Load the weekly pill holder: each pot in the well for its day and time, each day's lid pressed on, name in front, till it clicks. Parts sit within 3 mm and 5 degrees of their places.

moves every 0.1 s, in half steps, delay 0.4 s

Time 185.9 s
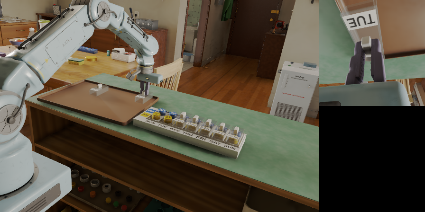C523 R490603518500600500408500540011e449519458

R551494410500502500500
R551498410499504498500
R551500410
R546500419500502500500
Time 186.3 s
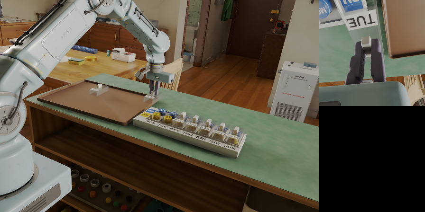C523 R501597500500600500410500543011e454507447

R535500437500502500500
R522500462500502500500
R510500481
hold
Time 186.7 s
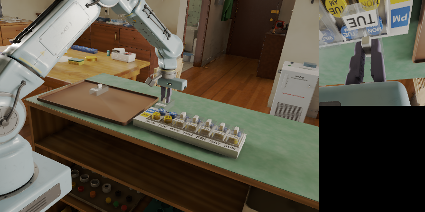C523 R512596480500600500411500545011e459501438

hold
hold
R500520503
R501538504
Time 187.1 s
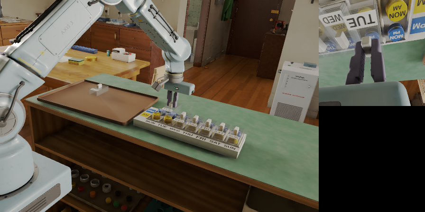C523 R517596473500600500411500546011e463500433

R501536504
R500524500
R500532500
R500542500
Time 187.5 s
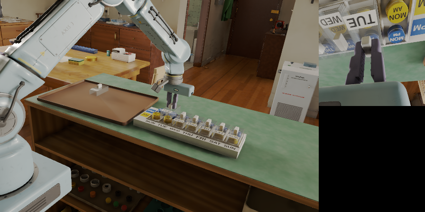C523 R517599473500600500411500546011e463500434

R498542501
hold
hold
R498518501
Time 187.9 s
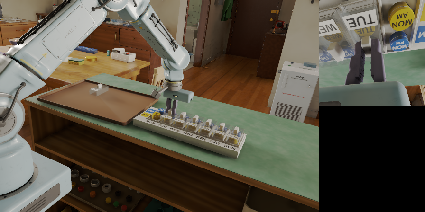C523 R517604473500600500411500546011e465504435

R498500501
R498496501
hold
hold
R498496501498500501510
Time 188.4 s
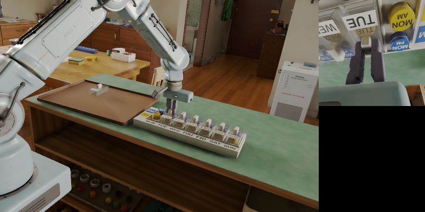C523 R517604473501600501411501546011e465503435

R498496501498500501509
hold
hold
hold
hold
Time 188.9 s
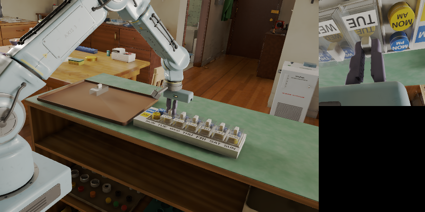C523 R517604473500600500411500546011e465503435

R500482500
R494464505
R470460526500498500500
R443468550500498500500
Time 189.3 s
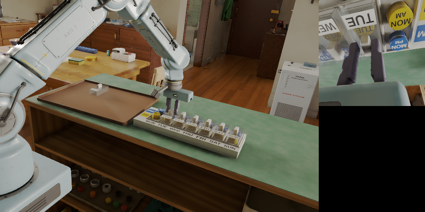C523 R517603474500600500411500546020e465503435

R428480566
R420492573500498500500
R416500577
R416502577500498500500
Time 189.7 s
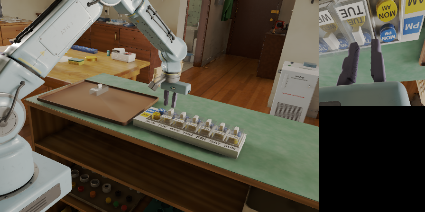C523 R512597478500600500411500545020e461500435

R419502574
R419502574500498500500
R416500577
R417500575500498500500
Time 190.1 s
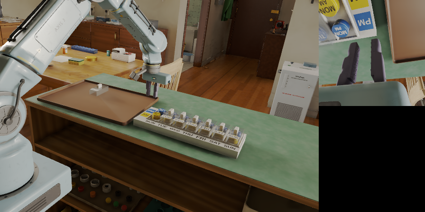C523 R494595493500600500410500544020e451499441

R419500574
R417500575501498502500
R416502574
R416504574500498500500e452538539
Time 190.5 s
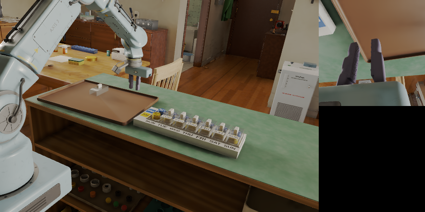C523 R476595509500600500410500543020e440502449

R419506574500498500500e453546541
R419512574500498500500
R422522571500498500500
R428532566
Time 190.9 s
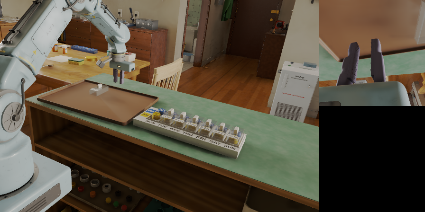C523 R457595525500600500409500542020e431508456

R453536544501498502500
R476534521
R491520508
R497508503
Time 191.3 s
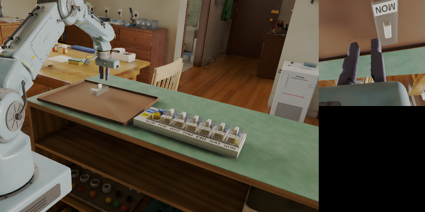C523 R439599541500600499409500541020e421519466

hold
hold
hold
R501508502
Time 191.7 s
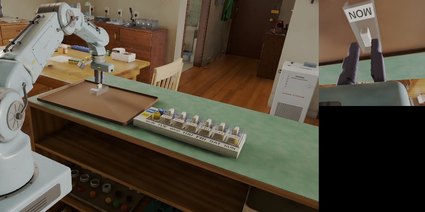C523 R434604546500600500408500540020e419528470

R503520500
R503526500
R503526497500500500487
R504518499
R504508499
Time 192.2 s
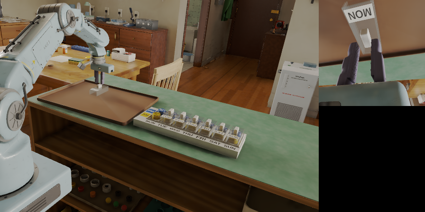C523 R434606546500600500408500540020e419528470

hold
hold
R502502499500500500495
hold
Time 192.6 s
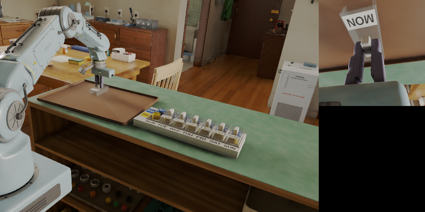C523 R435610546500600500408500540011e419530471

hold
R502484499
R508466493
R527448473500502500500
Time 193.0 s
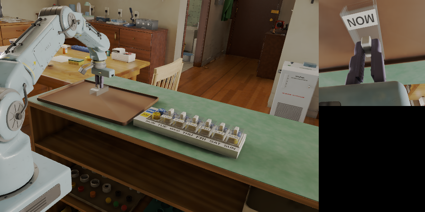C523 R435610546500600500408500540011e419530471

R550444451
R567454436500502500500
R573472428
R576486426499502498500
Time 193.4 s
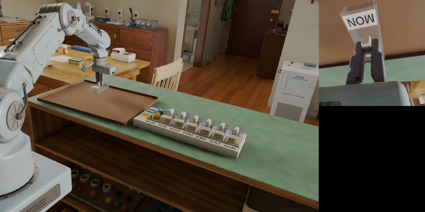C523 R436605544500600500408500540011e420528470

R579492426
R579496426500502500500
R579498423
R577500424500502500500
